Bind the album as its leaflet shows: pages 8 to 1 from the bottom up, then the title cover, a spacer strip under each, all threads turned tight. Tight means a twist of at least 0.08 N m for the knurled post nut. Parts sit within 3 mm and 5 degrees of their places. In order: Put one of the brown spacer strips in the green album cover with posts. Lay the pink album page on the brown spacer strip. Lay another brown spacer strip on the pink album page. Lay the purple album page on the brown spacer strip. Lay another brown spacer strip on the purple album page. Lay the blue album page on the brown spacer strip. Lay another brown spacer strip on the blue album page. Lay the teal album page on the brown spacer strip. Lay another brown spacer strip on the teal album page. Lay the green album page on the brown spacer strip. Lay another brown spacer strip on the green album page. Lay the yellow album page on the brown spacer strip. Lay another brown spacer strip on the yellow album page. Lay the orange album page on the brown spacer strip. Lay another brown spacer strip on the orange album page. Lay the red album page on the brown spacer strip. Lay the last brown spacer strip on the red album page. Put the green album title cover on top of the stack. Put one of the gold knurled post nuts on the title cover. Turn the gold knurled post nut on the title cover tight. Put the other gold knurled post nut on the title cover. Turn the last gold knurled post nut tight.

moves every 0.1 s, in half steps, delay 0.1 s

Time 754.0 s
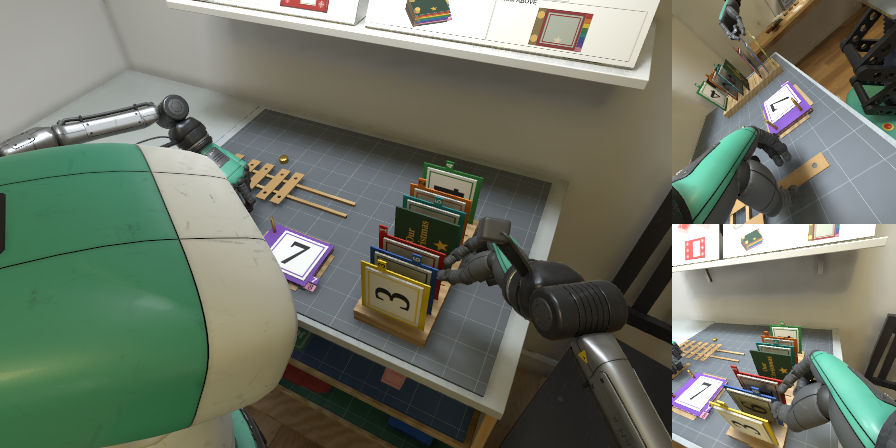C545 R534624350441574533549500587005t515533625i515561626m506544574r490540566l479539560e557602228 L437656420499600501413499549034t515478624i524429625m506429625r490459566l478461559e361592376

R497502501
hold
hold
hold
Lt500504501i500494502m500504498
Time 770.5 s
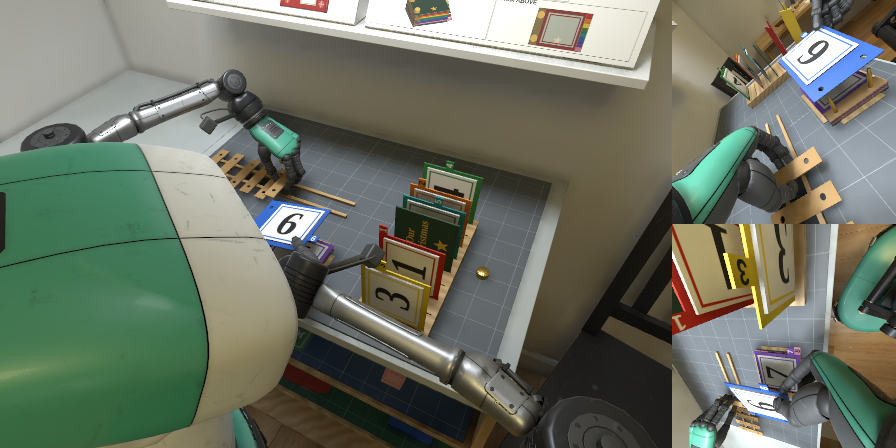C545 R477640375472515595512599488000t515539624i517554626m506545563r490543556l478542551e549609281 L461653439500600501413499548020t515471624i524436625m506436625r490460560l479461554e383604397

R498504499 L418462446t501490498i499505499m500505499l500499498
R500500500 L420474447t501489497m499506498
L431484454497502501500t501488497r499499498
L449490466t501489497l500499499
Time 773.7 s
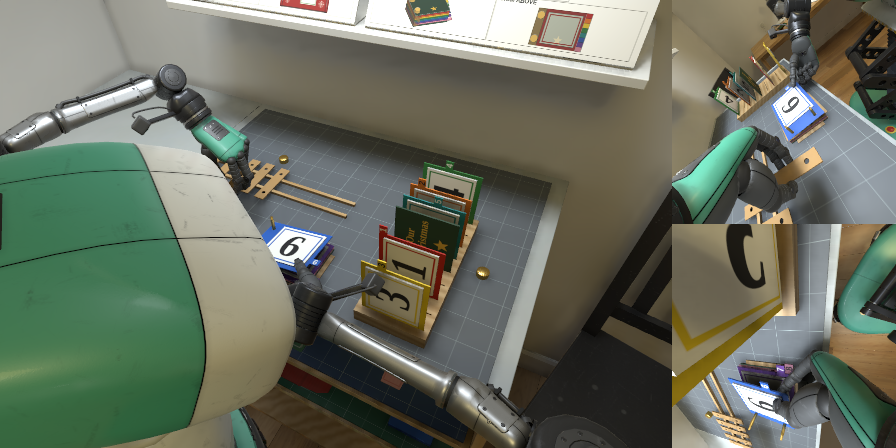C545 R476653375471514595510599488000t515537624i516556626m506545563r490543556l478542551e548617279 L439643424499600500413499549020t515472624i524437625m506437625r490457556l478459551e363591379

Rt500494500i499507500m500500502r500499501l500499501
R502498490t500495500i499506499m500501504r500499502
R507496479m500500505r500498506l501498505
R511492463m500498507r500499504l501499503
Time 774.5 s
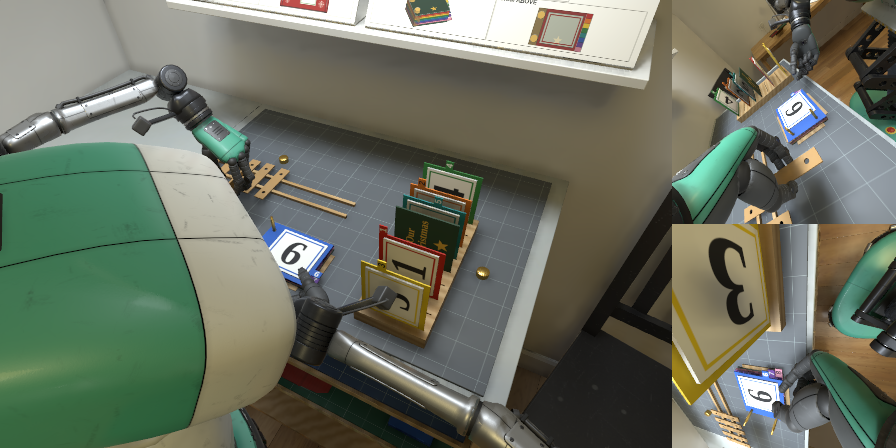C545 R480647365468515594513598488003t515535624i516560625m507544573r490540565l479539559e553615271 L440643422499600500413499549020t515472624i524437625m506437625r490457556l478459551e363591379

R520410500501474477500t501506499i501495499m500500499r500500499l500501499e508420482 L535496447
R519414506499472476500t500499501i500501501m500500501r500500501l500500501 L540498441498500499500
R520416508499472476500l500500501 L543498440
R518422508499472476500t499495501i499503501m500500501 L541506439
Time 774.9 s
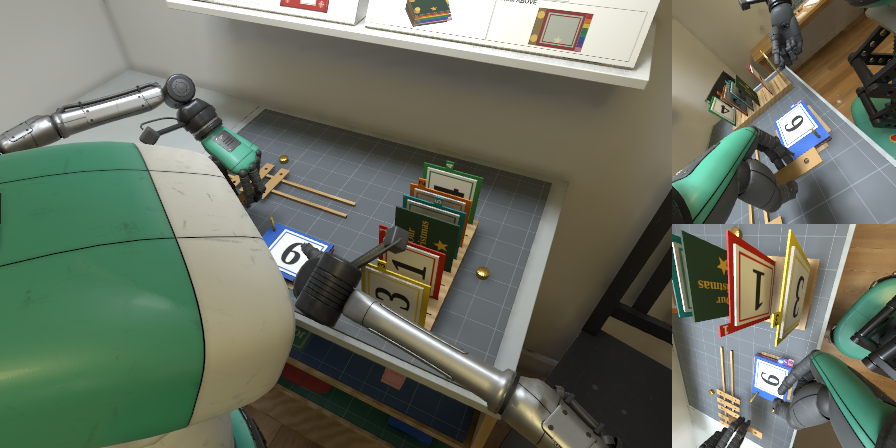C545 R483629365455522586531595492000t516537624i516559625m507544574r490540565l479539559e555598267 L447642411499600500413499549020t515472624i524437625m506437625r490457556l478459551e362590377

R520426510500472474500 L539510443498500499500
R524432510502472475500 L532516455
R528438510503472473500 L522522468498500499500
R532446507504474474500 L511518483
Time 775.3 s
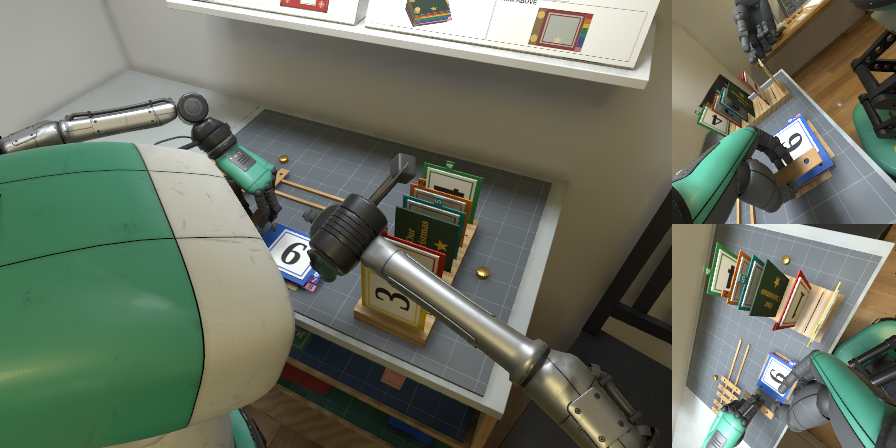C545 R488614366443532576549587500004t515533625i515561625m507544574r490540566l478539560e554589265 L455645400499600499413500549020t515472624i524437625m506437625r490457556l478459551e362590378

R534450506504474474500 L505510493
R539456505505474472500 L501504498
R543464505507474473500
R548470505509476473500
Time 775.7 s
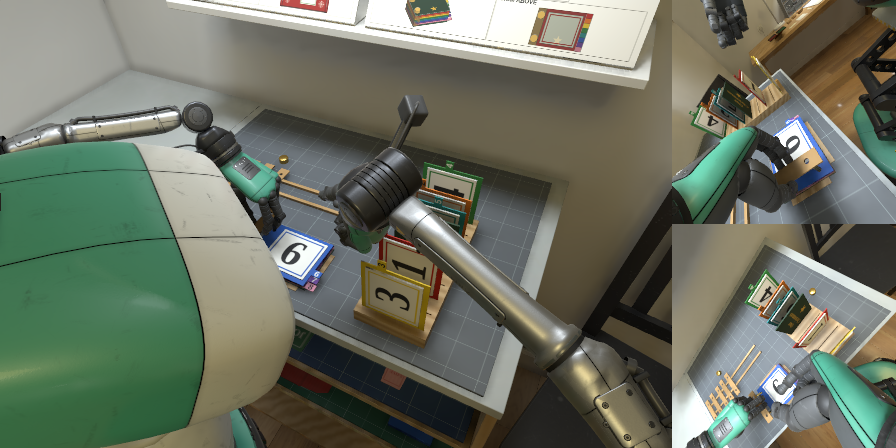C545 R495605367436541565564576514005t515533625i515561625m507544574r490540566l478539560e554585263 L456647399499600499413500549020t515472624i524437625m506437625r490457556l478459551e363590378

R552476505509476473500 L500500500
R555482503510476472500
R558488502512476472500
R558492502513476475500
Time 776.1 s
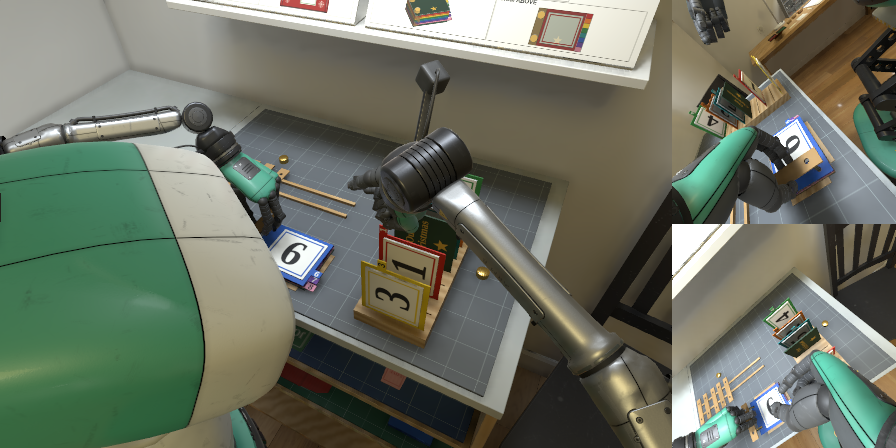C545 R508600368434551555574558534005t515533625i515561625m507544574r490540566l478539560e555586258 L456648399499600498413500549020t515472624i524437625m506437625r490457556l478459551e363590378

R559498503513476475500
R560502506513476475500
R563508509513476475500e506514481
R563514511513474475500e505520487
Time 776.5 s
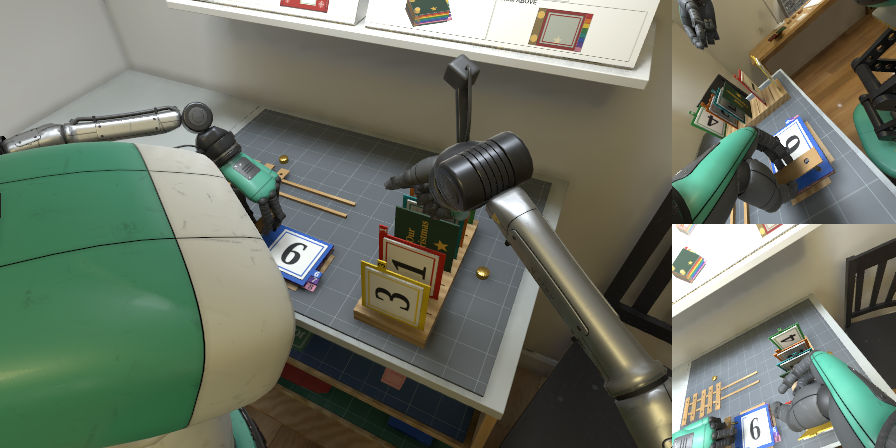C545 R521601369435558548575541552005t515533625i515561625m507544574r490540566l478539560e556590254 L456648399499600498413500549020t515472624i524437625m506437625r490457556l478459551e363590378

R565520510513474475500e506528492
R564526512512474477500e505530493
R566530514512474477500
R567536517514472478500
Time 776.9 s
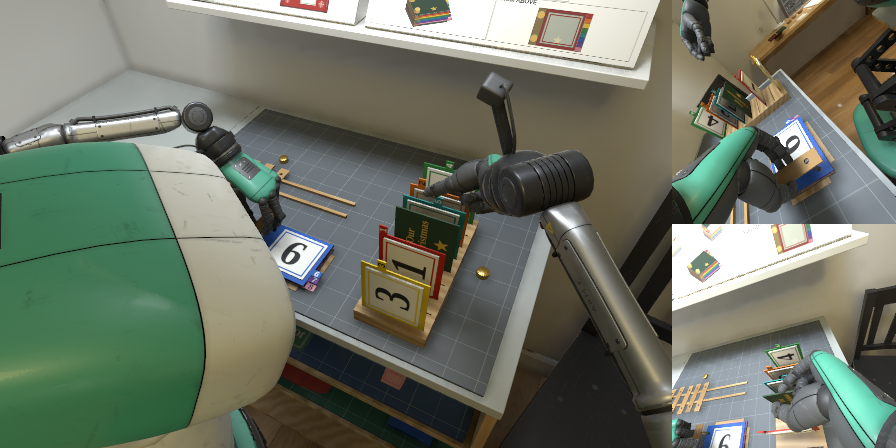C545 R535606371436565541568523569005t515533625i515561625m507544574r490540566l478539560e558596253 L456647399499600499413500549020t515472624i524437625m506437625r490457556l478459551e363590378

R564542518514472478500
R561550521512472477500
R554552522511474479500
R534554523510478482500
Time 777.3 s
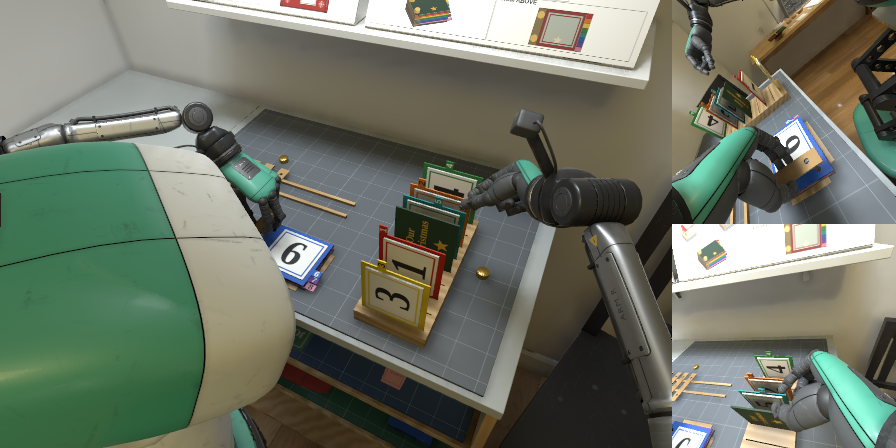C545 R547615375439571535556508582005t515533625i515561625m507544574r490540566l478539560e558602255 L456648399499600499413500549020t515472624i524437625m506437625r490457556l478459551e363590378

R512550522507484488500
R498534514505492493500
R495516507
R497506501
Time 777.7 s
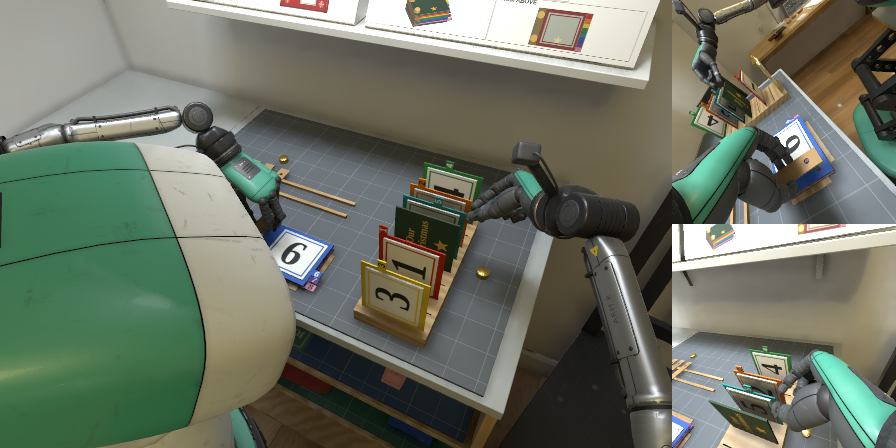C545 R550624379441574532548501588005t515533625i515561625m507544574r490540566l478539560e557608259 L456648399499600498413500549020t515472624i524437625m506437625r490457556l478459551e363590378

hold
hold
hold
R494502504 L499500497t502493499r500500501l501500501
R490506509 L499502497502500501500
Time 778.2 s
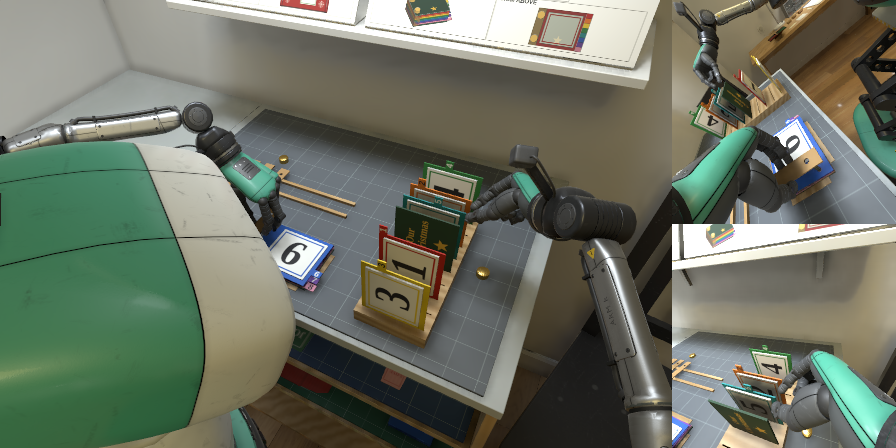C545 R549625379441574532548500587005t515533625i515561625m507544574r490540566l478539560e557609259 L456648399499600498413500549020t515472624i524437625m506437625r490457556l478459551e363590378

R485512511 L501506498
R485518509 L500510500
R484520508 L500514500t500493498
R484516506t500505500i500497500 L500516500t500494499m500502500r500500501
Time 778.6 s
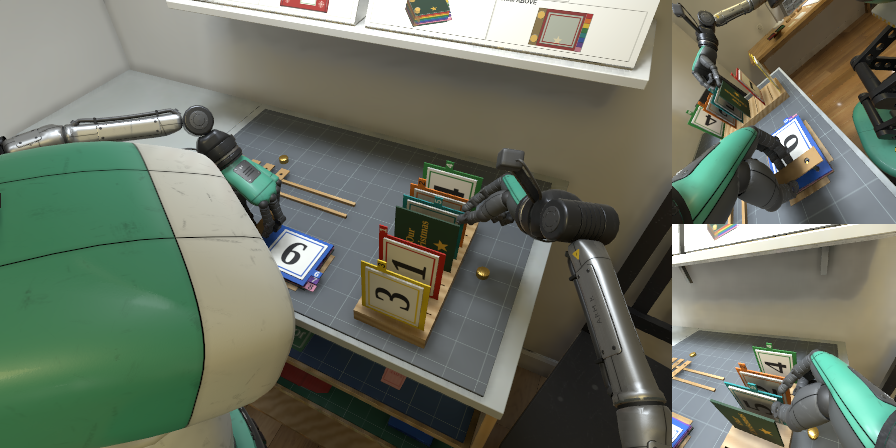C545 R546629381441574532548501588005t515533625i515561625m507544574r490540566l478539560e556610261 L456650399499600499413499549020t516472625i524437625m506437625r490458557l478459552e363590378

R489512506t500507500i501495500 L500522500i499503499l500500501
R494508504i501495500 L498524499t500496499i499502499
R497504501t500506500i501494500 L498522499t500498500i500501500m500501500
Rt500502500 L500516500t501500500i501500500m500500499r500500499l500500499
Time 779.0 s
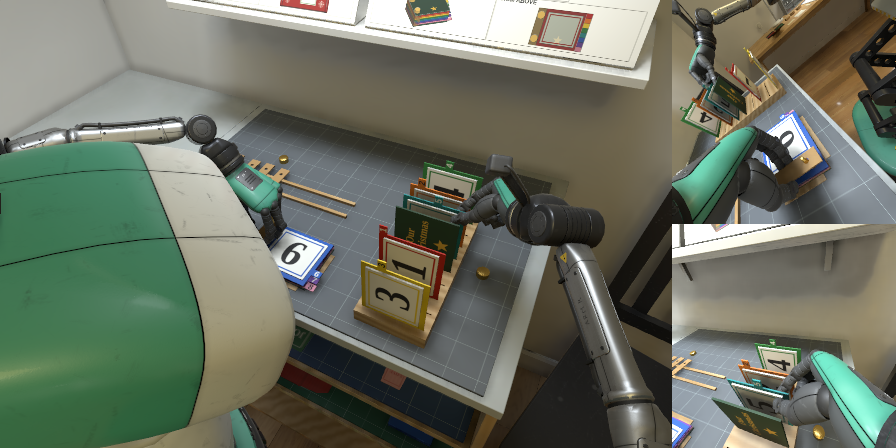C545 R545630382441574532548500587000t515538625i516557626m507544574r490540566l478539560e556611261 L456654399499600499413500549021t516472625i523436625m506437626r490458558l478459553e363590379

R498500499t501506498i501495498m500500499r500500499l500500499 L500508500t500501500i500499500m500499499
Rt501511496i501491496m500500497r500500497l501500497 Lt501502500i500498500m500498500
Rt501515494i502488494 Lt500502500i500497500m500497500
Rm500500497r500500497 L500496500t500505499i500494500m500494500r500500501l501500501
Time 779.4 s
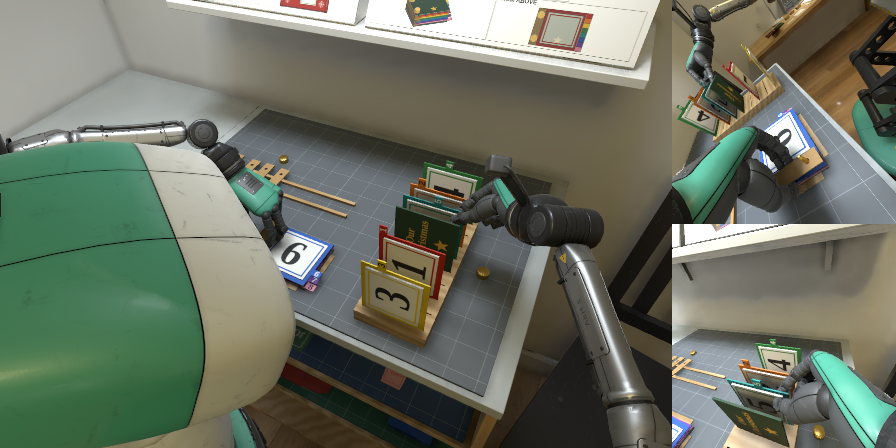C545 R544631382441574532548501587000t515540624i516555625m507544572r490540564l479539558e556611261 L456656399499600499413499549025t516475625i524434625m506435625r490458557l478459552e364590379

Ri502486495m500500497r500500497l501501497 L500484500t499504499i500494500r500501502l500500503
Rm500500497r500500497 L500466504m500496500r500502506l500500504
R500494500m500500497r500500497 L500442522t499500500l500501503
R500490500m500500497r500500497l500500498 L499428545r500500504l501503504
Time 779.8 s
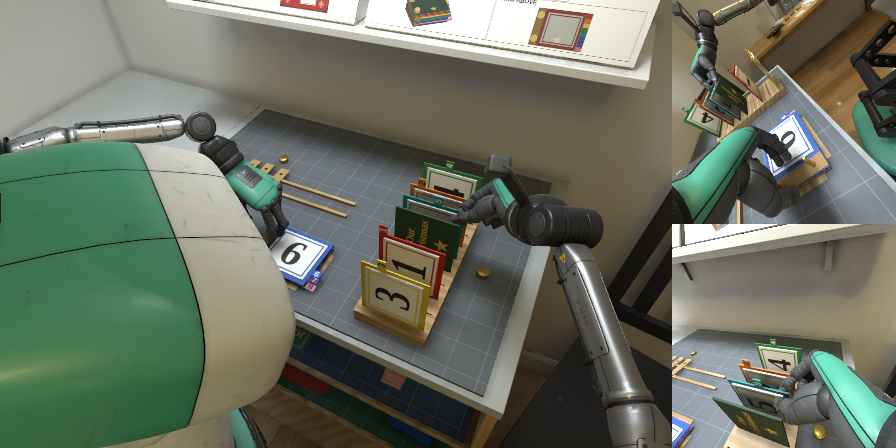C545 R544630382441574532548501587000t515540624i516555626m507544569r490540561l479540555e556611261 L456649401499600499413499549034t515478624i524429625m506429625r490460562l478459555e363590379

R500484500 L501450576r500500503l501502503
R500480500i502487495m500500497r500501497l500500498 L502482598l501501503
R500476500 L502504609r500500502
R500470500m500500497l500501498 L501510611502500501500
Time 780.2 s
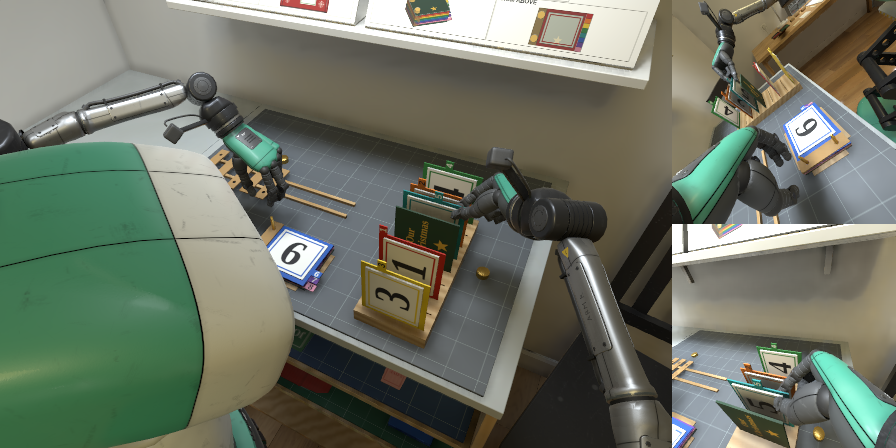C545 R544627382441574532549500587000t515540624i516555626m507544566r491540558l479540553e556610262 L456642417499600499413500549034t515478624i524428625m506429625r490460565l479461559e368593384

R500470500 L499514610r500500501l500500501
R500474500m500501498r499501499 L500522604
R500482500 L501530585503500499500
R501488498r499501499l500501499 L501536561
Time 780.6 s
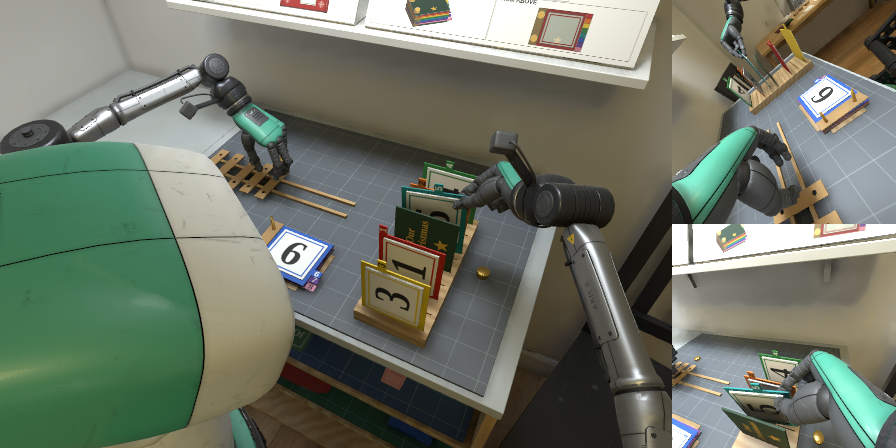C545 R544622382441574532549500587000t514540624i516555626m507545563r490541557l479541551e556607262 L456646439499600499413500549034t515478624i524428625m506429625r490459566l479461560e378600394

R501494498 L499528534
L499518513
R498498499
hold
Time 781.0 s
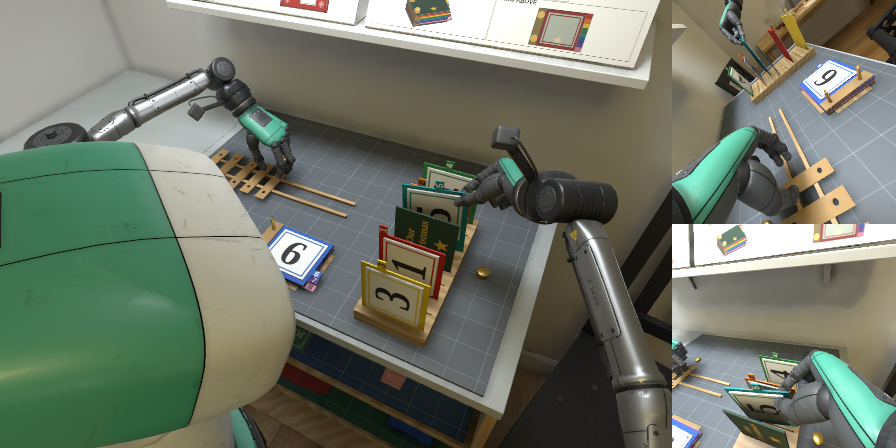C545 R544621382441574532549500587000t514541624i516555626m507545563r490542556l478542551e556607263 L456651446500600500413500549034t515478624i524428625m506429625r490459566l479461560e384604398

hold
hold
R497478501499502502500 L497512501
R491454505498506504500 L495526502501500503500
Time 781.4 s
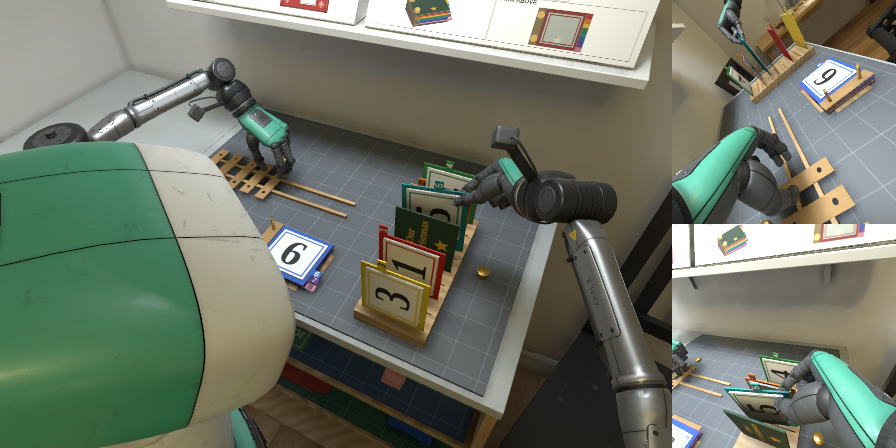C545 R544620382441574532549501587000t514541624i516555626m507545563r490542556l478542551e556607263 L456651446500600500413500549034t515478624i524428625m506429625r490459566l479461560e384604398

R475440518497514512500 L495534502
R460442529496520520500t503513496r500501500 L497534501
R451456534494526524500e491462522 L500528500
R450472536494528526500 L500522500t500497500i500503500m500502500
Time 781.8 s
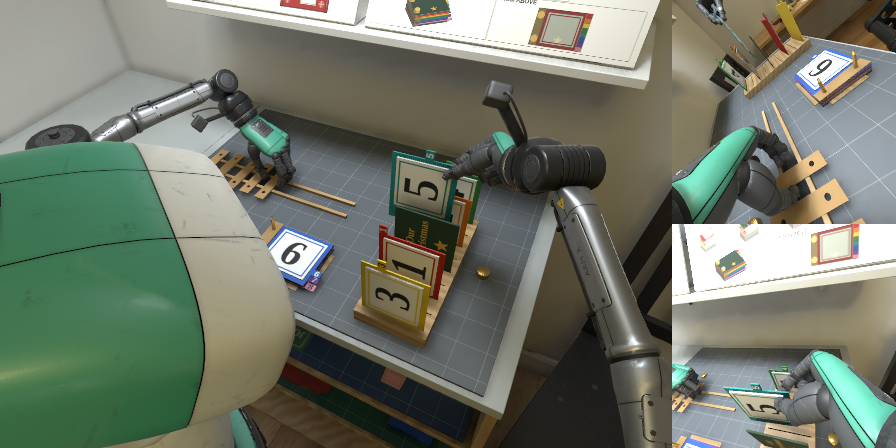C545 R537608388437567539560510579000t514540624i516555626m507545563r490542556l478542551e555599268 L455659446498600501413498549034t515478624i524428625m506429625r490459566l479461560e384605398

R449484533496528526500 L500512500t500495500i500505500m500505500
R450490531496528526500 L500506500t500495500i500505500
R450494527494526526500 Lt500496500i500505500m500505500
R450496522493526527500 Lt500500499i500501500m499500500
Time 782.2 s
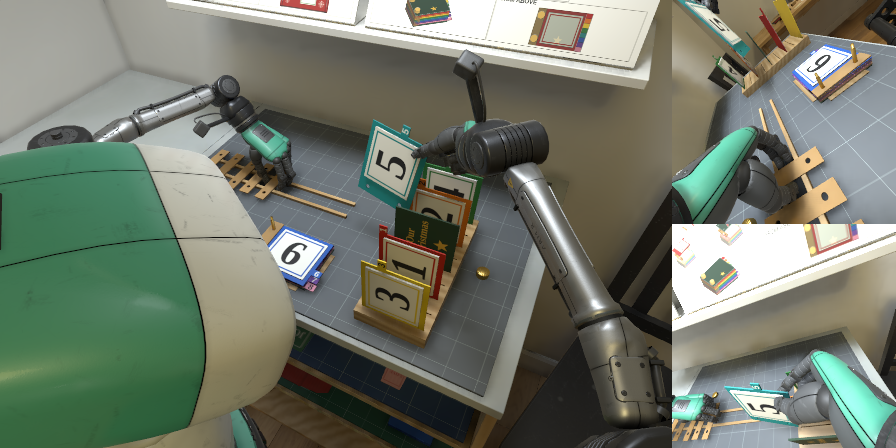C545 R528605394434558548570524567000t515540624i516555626m507545563r490543556l478542551e553595272 L455661446499600501413499549025t515473624i524432626m506433625r490459566l479461560e384605398

R448500520493526527500 Lt500495499i499504499m500502499r500500499l500500499
R448500515493526527500 Lt501490497i499507498m500505498r500500497l500500497
R448500511491526527500 Lt501487497i499508498m500506498l501500497
R448502506491526527500 Lm500506498r500500497
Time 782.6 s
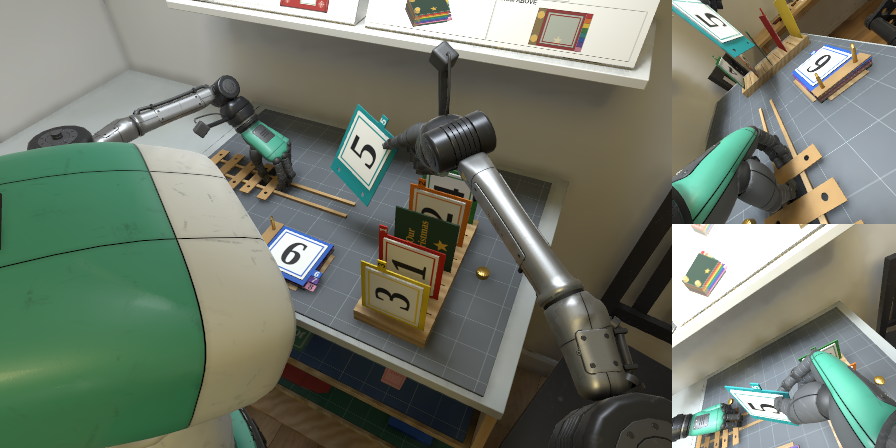C545 R517605398434548558575542551000t515540624i516555626m507545563r490543556l478542551e550592276 L455661446499600500413499549021t515470623i524434625m506435625r490459564l479461558e384605398

R450506501491526527500 L500496500r500500497l501499497
R450506496490526528500 L498488499
R449508492490524528500 L494468493r500500497
R450512490490524528500 L489452485r500500497l500500498
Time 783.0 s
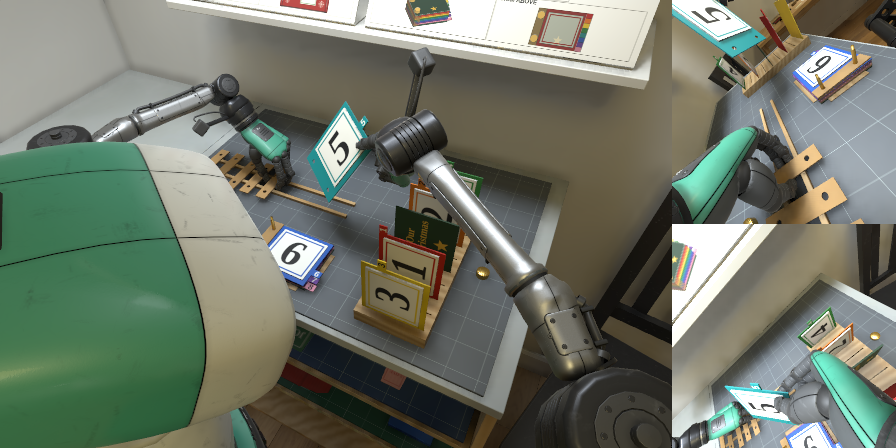C545 R506606399437539567573560533000t515540625i516555626m507545563r490543556l478542551e548590280 L455659446499600501413498549020t515470624i524435625m507435625r490460561l479460555e384605398

R452516484490524528500 L474444463
R454520481492524529500 L460446444r499499497l500500498
R456524475492524529500 L449456431498500499500e433456444
R457528473494524530500e503506497 L446470427
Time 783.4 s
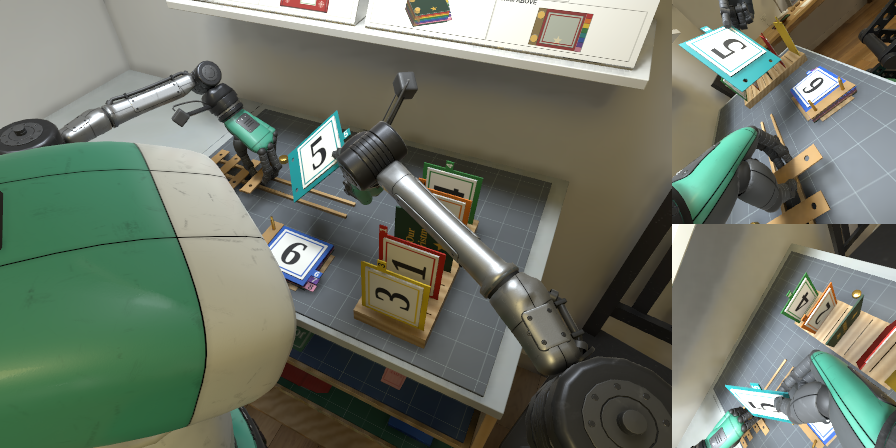C545 R495610395444531577562577515000t515540625i516555626m507545563r490543556l478542551e547591282 L447647436499600501413498549020t515470624i524435625m507435625r490459557l479460552e373596390

R460534470495524528500 L451482436r500499499l500499499
R462538467495522528500 L461490449498498499500
R465540464494522530500 L477494467
R466542462494524530500 L489498485r500499499l500499499
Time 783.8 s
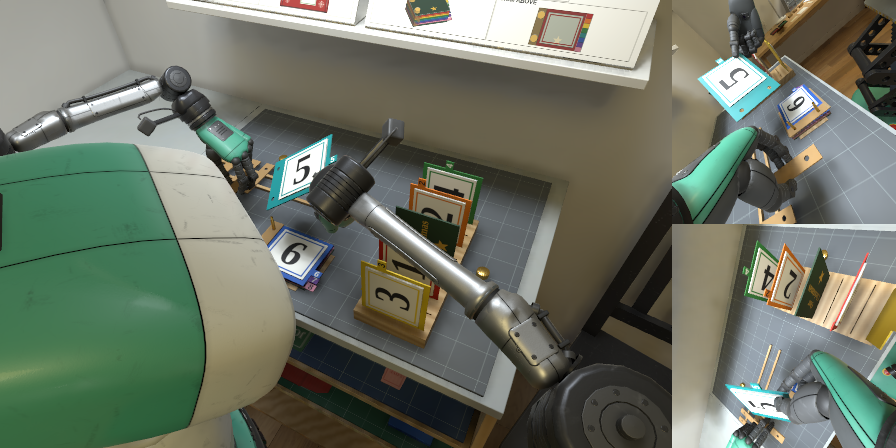C545 R488616389451523584548588504000t515540625i516555626m507545563r490543556l478542551e547593282 L440645425499600501412499548020t515470624i524435625m507435625r490458557l478459551e365591381

R467546460494524530500 L496498494
R467552460494524530500
R468558458494524530500
R467562460497522529500 L500500500
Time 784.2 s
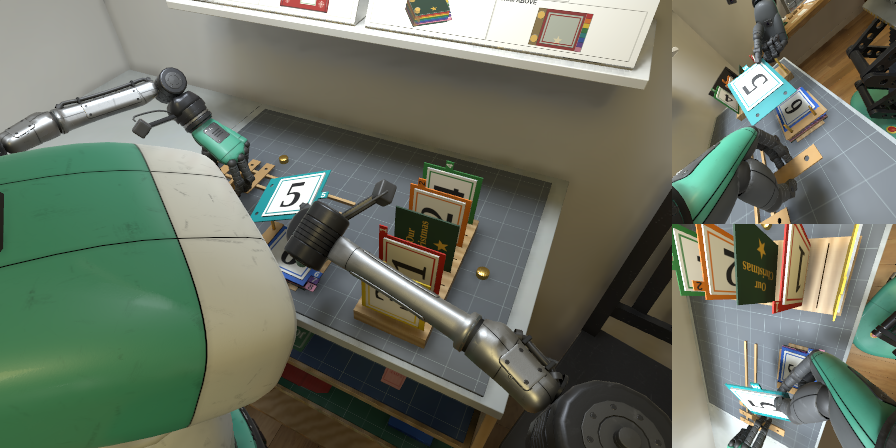C545 R480628380464517592525597491000t515540625i516555626m507545563r490543556l478542551e549602281 L439644424499600500412500548020t515470624i524435625m507435625r490457556l478458551e363590379

R473562467497518523500
R481556477498514516500
R490538487498508510500
R495520496
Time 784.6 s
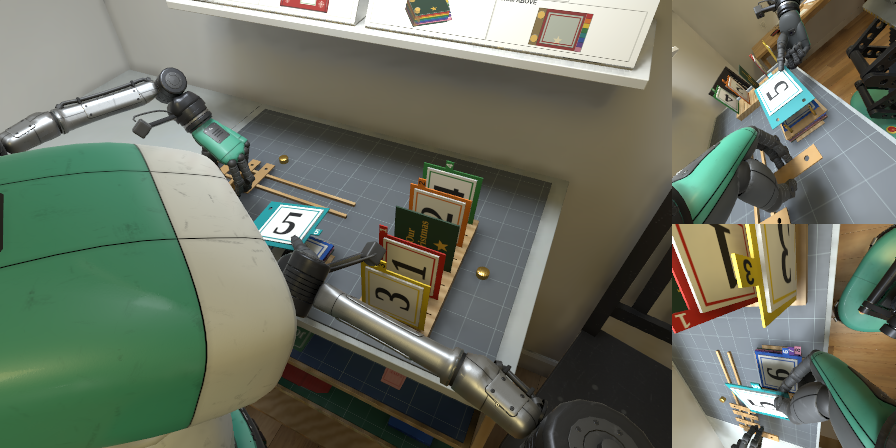C545 R476640375472515595511599488000t515540625i516555626m507545563r490543556l478542551e549611281 L439645424499600500412500548020t515470624i524435625m507435625r490457556l478458551e363590379

R498508499
R500502500
hold
hold
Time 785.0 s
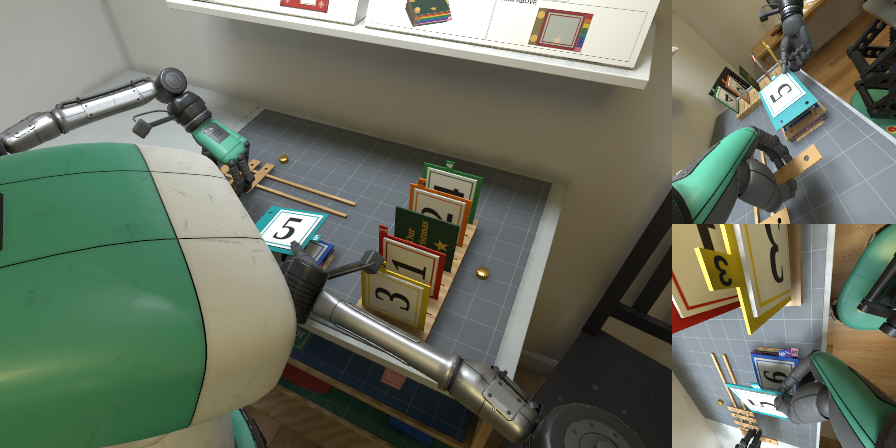C545 R476641375472515595511599488000t515540625i516555626m507545563r490543556l478542551e549612281 L439645424499600500412500548020t515470624i524435625m507435625r490457556l478458551e363590379

hold
R500504500500500504500e502500494
R502508501501500509500
R502508501501500507500
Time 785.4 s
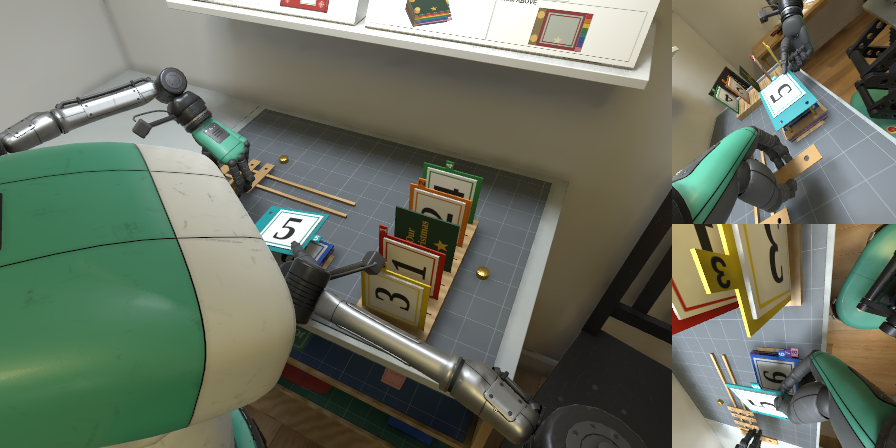C545 R476642375471514595507599488000t515540625i516555626m507545563r490543556l478542551e549612280 L439645424499600500412500548020t515470624i524435625m507435625r490457556l478458551e363590379

R503508499
R501508498
R500510500
R498512499
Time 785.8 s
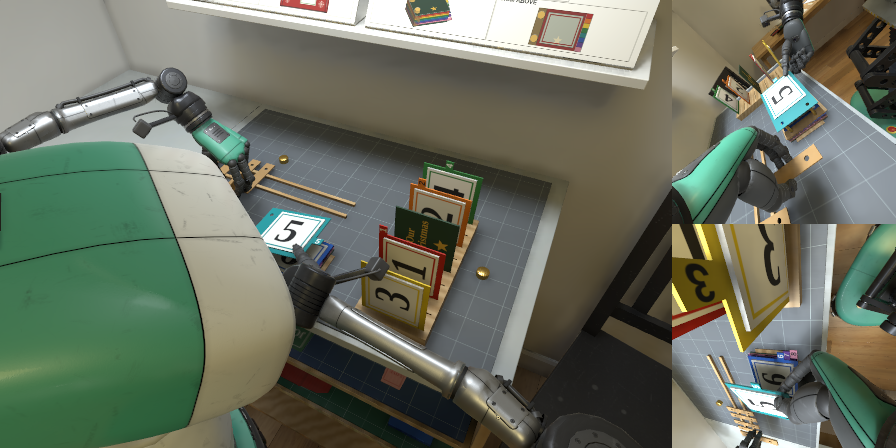C545 R477643375471513595506599488000t515540625i516555626m507545563r490543556l478542551e549613279 L439645424499600500412500548020t515470624i524435625m507435625r490457556l478458551e363590379

R498514499t504513495
R500518500
R500520500502500501500
R501512498
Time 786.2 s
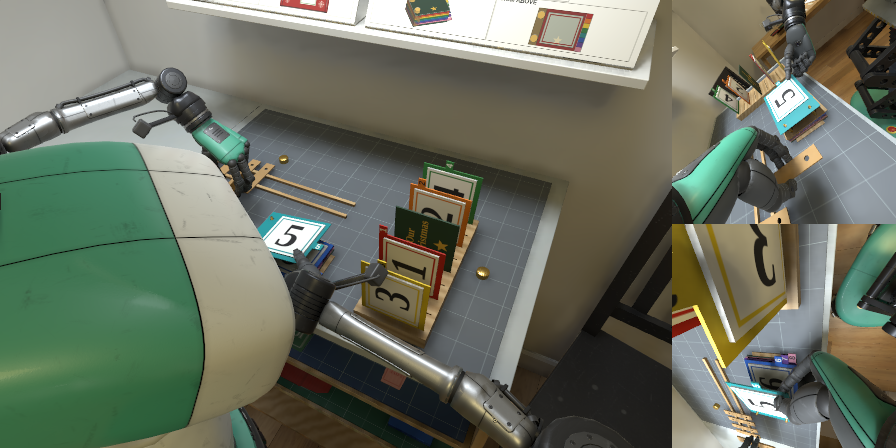C545 R477647375471512595506599489000t515540624i516555625m507545563r490543556l478542551e549616278 L439645424499600500412500548020t515470624i524435625m507435625r490457556l478458551e363590379

hold
hold
R500500500
R500502500
R500508500499500502500 L500496500
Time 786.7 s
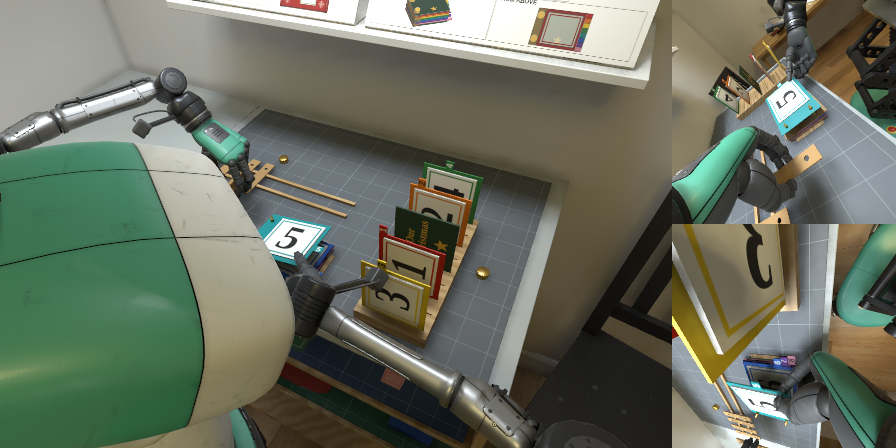C545 R477648375471512595506599489000t515540624i516555625m507545563r490543556l478542551e549617278 L439645424499600500412500548020t515470624i524435625m507435625r490457556l478458551e363590379

R501516498t502510497i502490497 L500494500
R501520498t501503499i501497499 L500492500
R501520498502500501500t500499500i500501500 L500492500
R500512500t500499500
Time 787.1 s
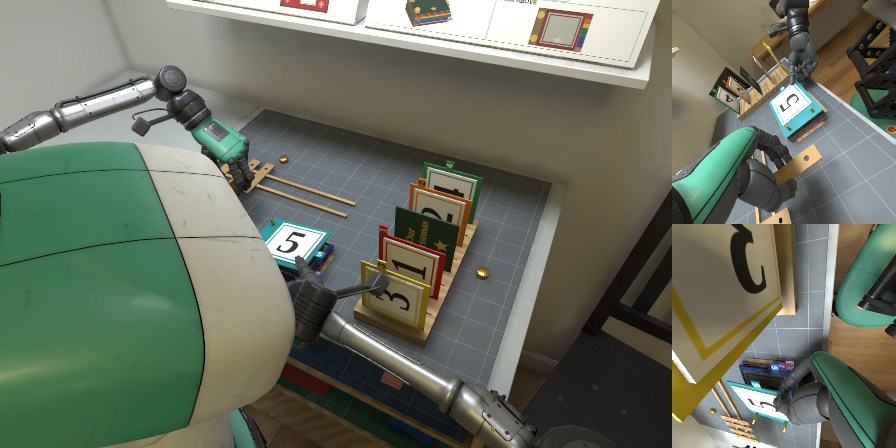C545 R477651375471512595505599489000t515539625i517555626m507545563r490543556l478542551e549619278 L439643424499600500412500548020t515470624i524435625m507435625r490457556l478458551e363590379

Rt500498500i499502500
Rt500498500i499502500
R499498497t500494500i499506500m500500502r500499501l500499501
R502498490t500494500m500501504r500497503l501497503
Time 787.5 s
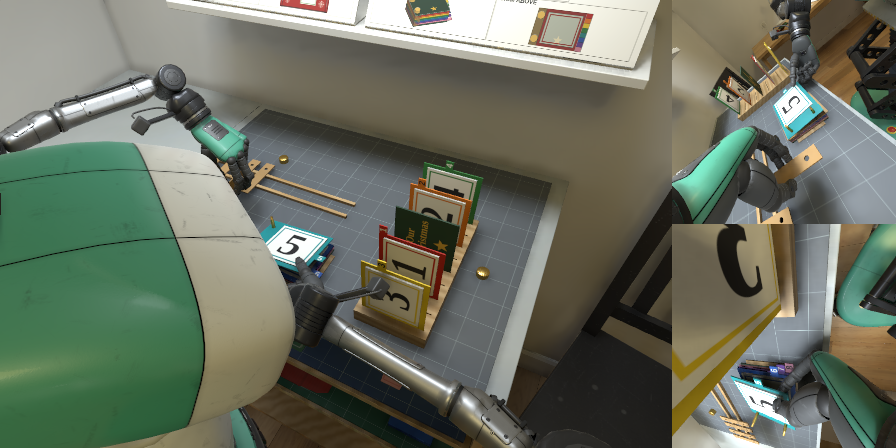C545 R477653375471511595505599489000t515537625i516558626m507545563r490543556l478542551e549620277 L439643424499600500412500548020t515470624i524435625m507435625r490457556l478458551e363590379

R507496479m500499507r500498506l500499504
R511496463m500499504r500499504l500499503e518490468
R516488452500498500500t500501500i500499500m500497505r500500503l500500506 L502498496
R517460459500494496500m499499504r500500502l501499504 L507498488i500504499m499506498
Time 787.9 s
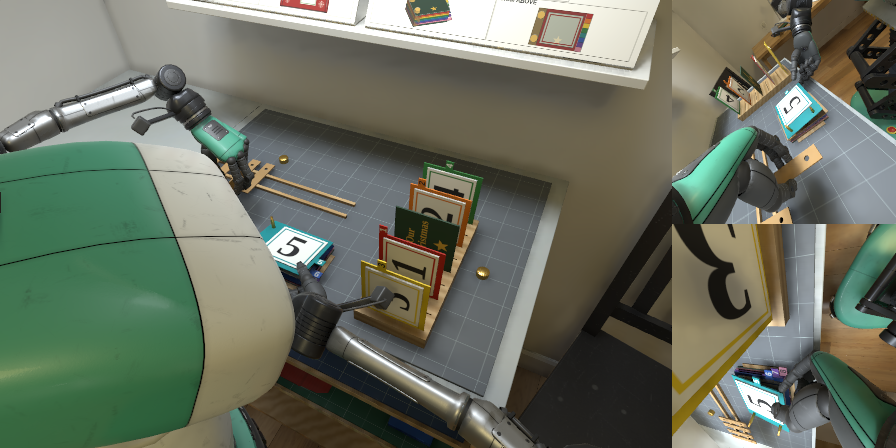C545 R478652369471512595505599489007t515532625i515563626m507544569r490540561l478540555e551619274 L439643424499600500412500548020t515470624i524435625m507435625r490457556l478458551e363590379

R518430473499488491500i500498500r500500502l501500504 L514496478500502500500
R520410489499480482500r500500502 L524496462
R522402498497474477500m500501502r500500502 L534496449500502500500
R523404503497470475500r500500502l500500501 L540496441499502497500
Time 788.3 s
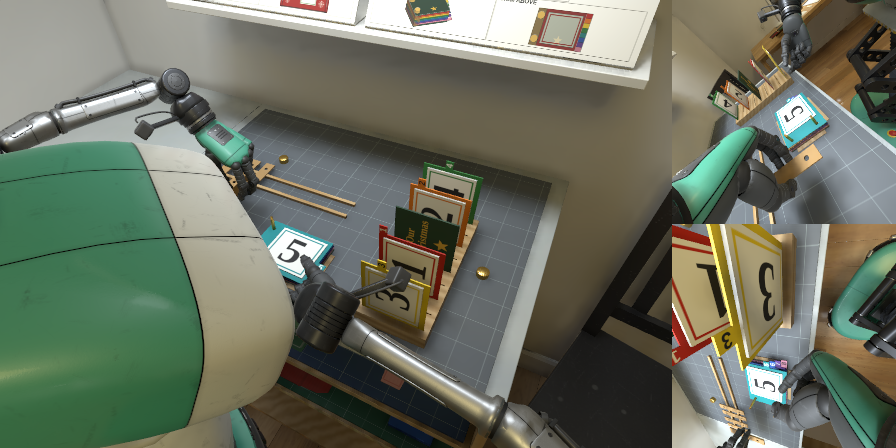C545 R482637364462515591515598490004t515533625i515561626m506543573r490540564l479539559e555609267 L443643418499600500413499549020t515470624i524435625m506435625r490457556l478458551e363589378

R521410507497470475500r500500502 L540500441499502497500
R524418510499470476500 L540504441
R526426511501470477500e497456492 L538510444498502499500
R531436513502470475500 L532516455
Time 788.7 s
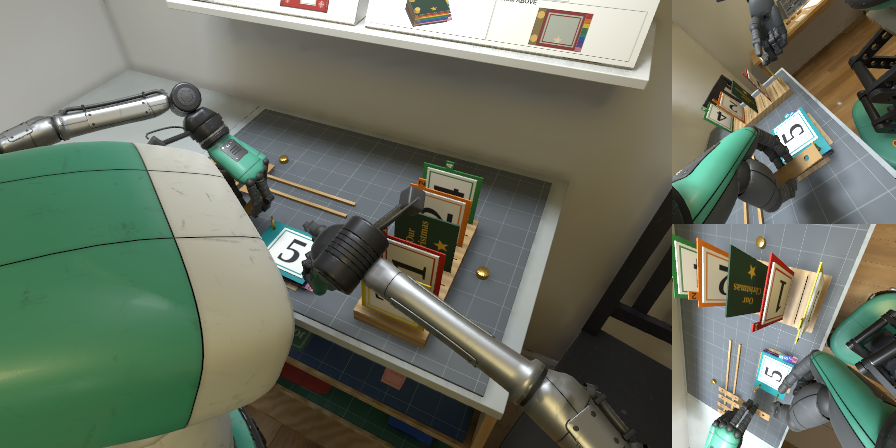C545 R487619365446525581534594494005t515533625i515561626m506544574r490540566l478539560e555595265 L451643405500600500413500550020t515470624i524435625m506435625r490457556l478458551e362588377

R537444515504472474500 L522522468
R541452517506472474500 L511518483501502498500
R544462518508472475500 L505510493
R548470520509472473500 L501504498
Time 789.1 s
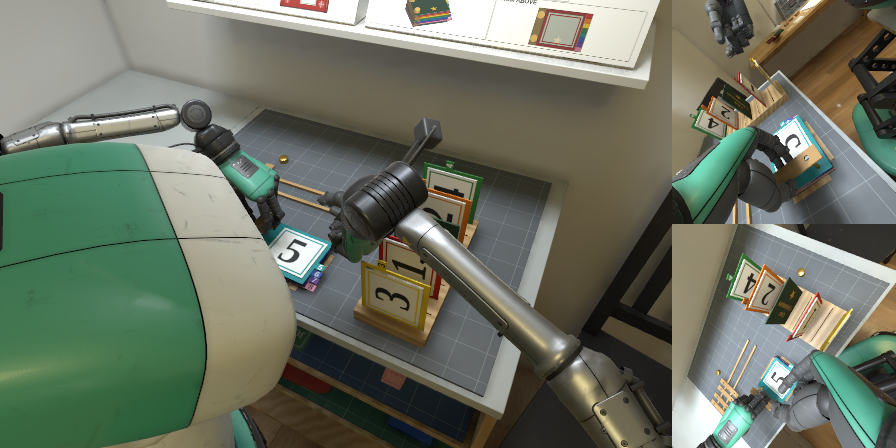C545 R495607368435534567553585508005t515533625i515561626m506544574r490540566l478539560e555589263 L456647400501600500414501551020t515470624i524435625m506435625r490457556l478458551e363589378

R552478522511474474500
R554486522513474475500
R557490524514474476500
R559494525514474476500
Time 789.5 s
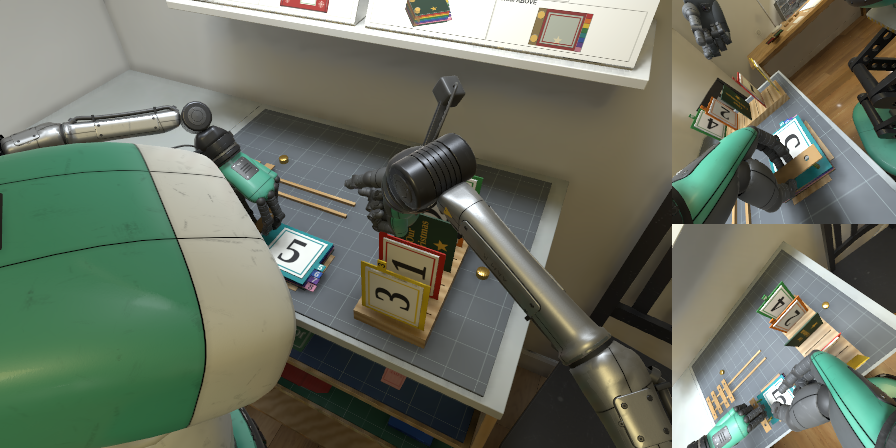C545 R505604372430541558563574524005t515533625i515561626m506544574r490540566l478539560e555590263 L456648399501600500414501552020t515470624i524435625m506435625r490457556l478458551e363589378

R561498525513474473500
R563504526513476473500
R566506530515476474500
R568508529515476474500
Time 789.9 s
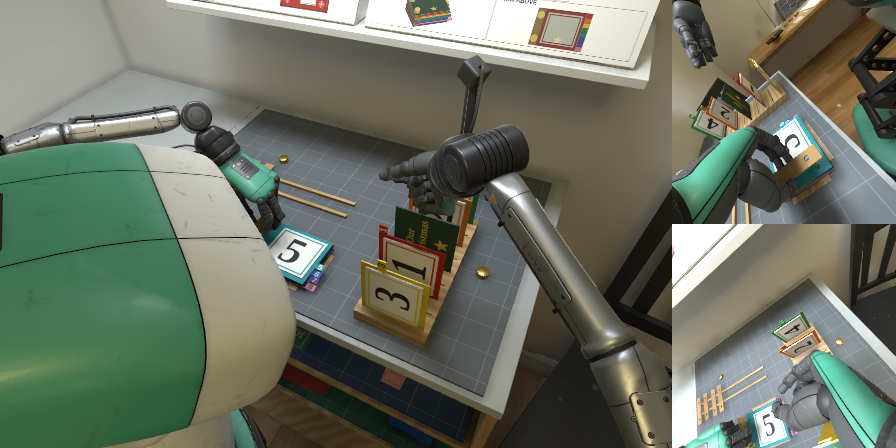C545 R518604377428549549569558543005t515533625i515561626m506544574r490540566l478539560e555593264 L455648399501600500414501552020t515470624i524435625m506435625r490457556l478458551e363589378

R570512529515476474500
R572514530515476474500
R573516533515476474500
R575520533515476474500
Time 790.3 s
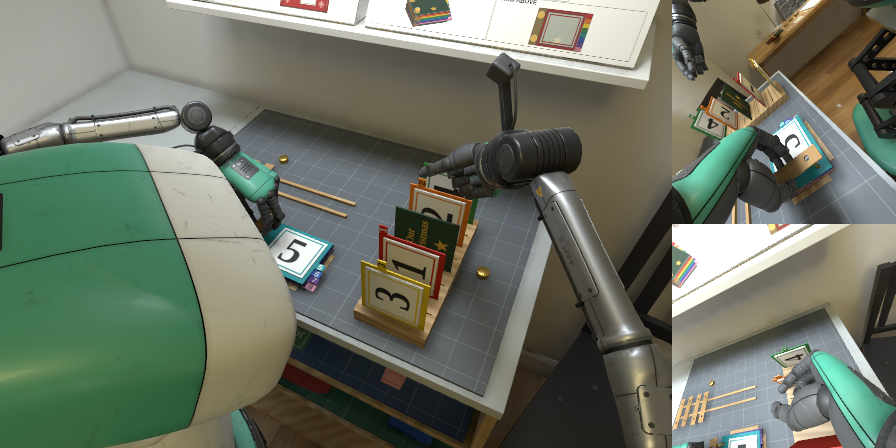C545 R536608385430558541567537564005t515533625i515561626m506544574r490540566l478539560e555598268 L456647399501600500414501551020t515470624i524435625m506435625r490457556l478458551e363589378

R575524533515476474500
R575526533515476474500
R574528535515478474500
R569532537515478474500
